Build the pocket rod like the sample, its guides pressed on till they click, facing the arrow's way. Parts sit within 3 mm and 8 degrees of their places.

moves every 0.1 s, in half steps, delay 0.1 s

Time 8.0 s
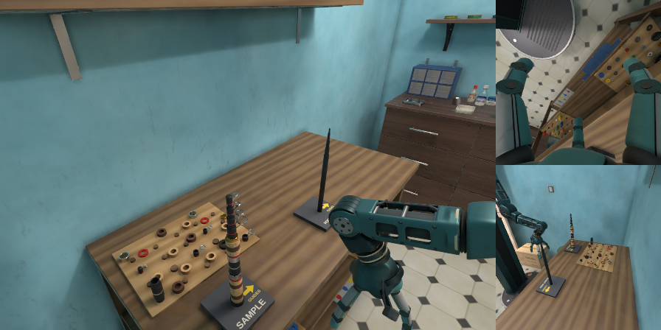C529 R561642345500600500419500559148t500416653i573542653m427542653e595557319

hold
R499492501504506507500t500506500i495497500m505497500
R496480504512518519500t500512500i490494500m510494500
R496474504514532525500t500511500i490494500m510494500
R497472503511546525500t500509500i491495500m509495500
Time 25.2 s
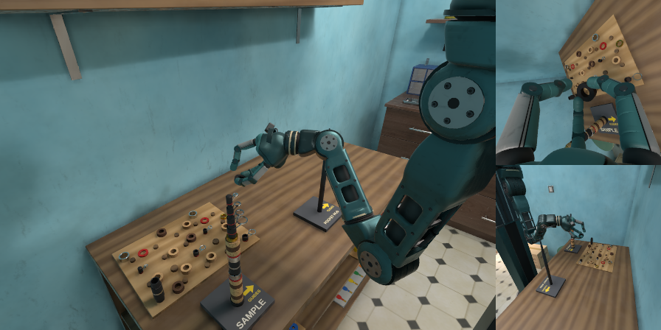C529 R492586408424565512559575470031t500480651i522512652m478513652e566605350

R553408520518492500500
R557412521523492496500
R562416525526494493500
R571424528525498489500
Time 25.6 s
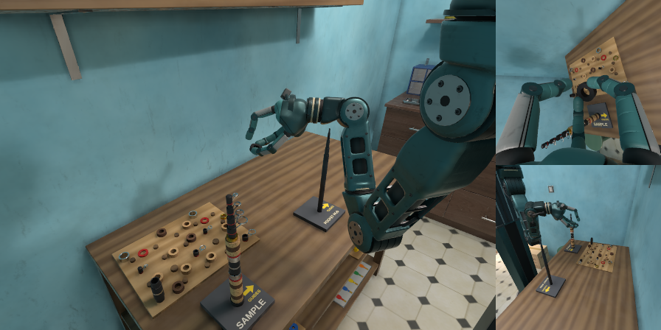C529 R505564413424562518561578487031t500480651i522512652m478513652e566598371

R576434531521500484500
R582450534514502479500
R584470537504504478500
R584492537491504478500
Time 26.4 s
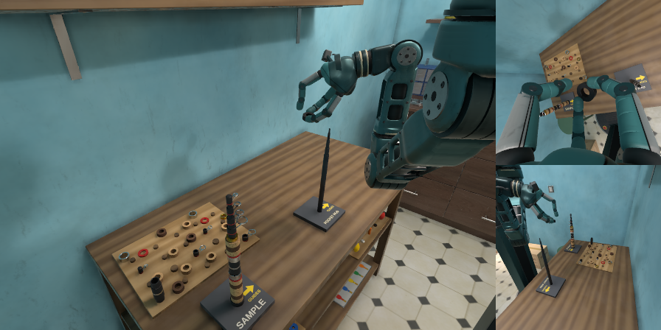C529 R539554426442579517578561486031t500480651i522512652m478513652e583582395

R559526514475506496500
R549514512483508499500
R536502510493510501500
R519498507
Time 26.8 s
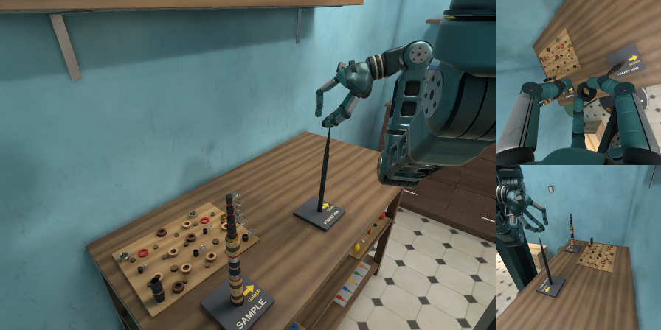C529 R552559429444583504579555472031t500480651i522512652m478513652e590580395

hold
hold
hold
hold
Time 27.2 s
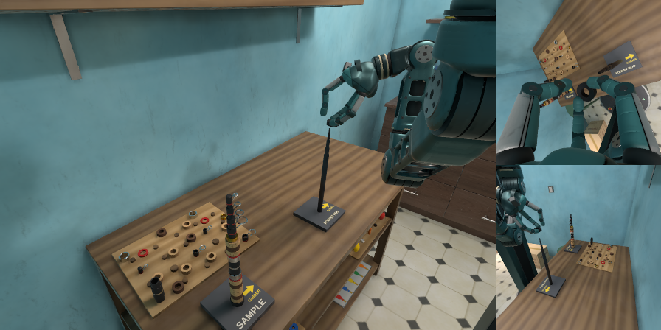C529 R554559430444583505578555470031t500480651i522512652m478513652e591580394

hold
hold
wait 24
R502504517
R503508533
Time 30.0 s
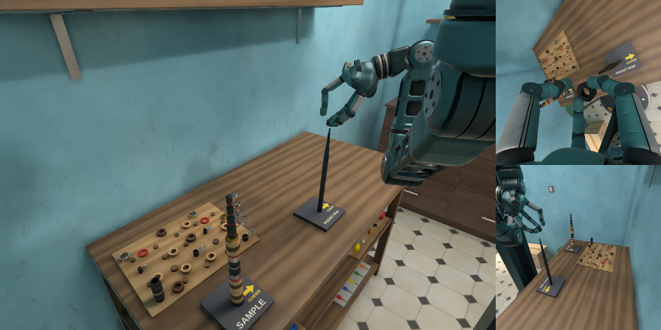C529 R554559430444583505578555470031t500480651i522512652m478513652e591580394

R502522536501500499500
R503538530
R501552516
R500560503
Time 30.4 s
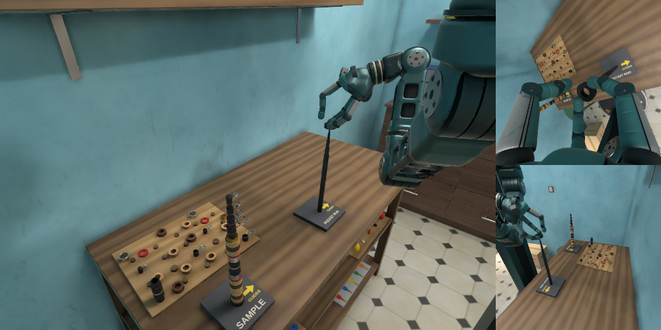C529 R555567438444583505578554470031t500480651i522512652m478513652e589582393

R499566499
R500568500
R500560500
R501550499
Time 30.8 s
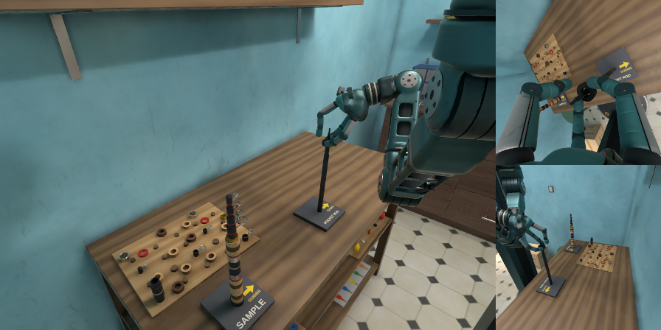C529 R555579437444583505578554470031t500480651i522512652m478513652e587588386

R501538499
R500532500
R500536500
R500546500
